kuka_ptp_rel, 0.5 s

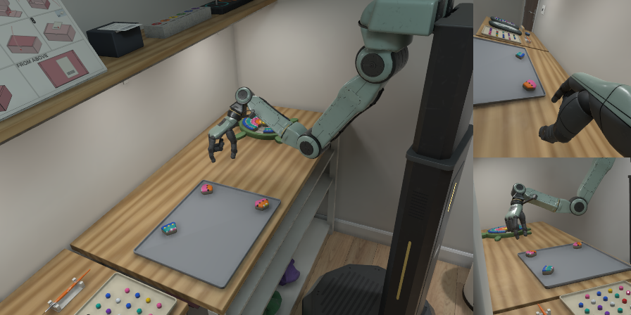R joints 2 26 89 43 -99 -44, 633 137 79, -14 19 -97, 51 85 9, 43, tips 19 14 149, 20 98 150, 8 53 89, -14 49 80. Torso joints 626. Base. Camera -294 1056 893, 57 -62 -53, -77 -63 -9

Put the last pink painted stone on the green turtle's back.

PTP_REL {A1 -12.15, A2 13.24, A3 -24.61, A4 0.05, A5 -7.79, A6 -19.39}
